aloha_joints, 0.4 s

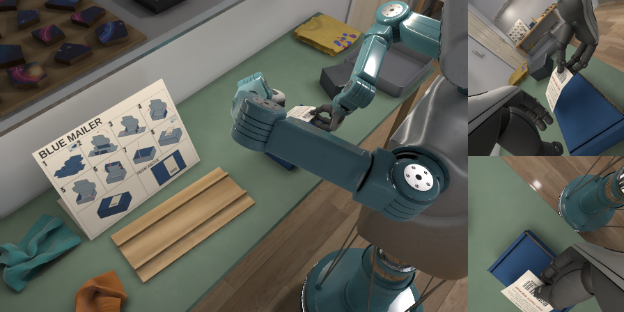R joints 88 25 -106 128 47 -90 -67, 417 -101 932, 89 -8 -46, -45 4 -89, 0, tips 16 42 123, 22 51 125, 6 52 125. L joints 108 17 -124 83 -44 30 129, 506 6 941, 5 0 -100, -5 100 0, 30, tips 15 -24 124, 21 -69 125, 4 -69 126. Torso joints 323. Base. Camera 36 785 1856, 39 -50 -77, -78 -63 1
[1.879, 0.302, -2.172, 1.455, -0.768, 0.525, 2.244, 0.31, 0.015, -0.024, 0.124, 0.021, -0.069, 0.125, 0.004, -0.069, 0.126, 1.533, 0.443, -1.848, 2.238, 0.826, -1.562, -1.167, 0.00, 0.016, 0.042, 0.123, 0.022, 0.051, 0.125, 0.006, 0.052, 0.125, 0.323, 0.000, 0.000, 0.000]

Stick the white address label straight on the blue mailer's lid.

[1.875, 0.283, -2.171, 1.442, -0.767, 0.521, 2.251, 0.31, 0.015, -0.024, 0.124, 0.021, -0.069, 0.125, 0.004, -0.070, 0.126, 1.529, 0.446, -1.853, 2.231, 0.818, -1.555, -1.172, 0.00, 0.019, 0.069, 0.109, 0.019, 0.034, 0.116, 0.005, 0.041, 0.119, 0.323, 0.000, 0.000, 0.000]
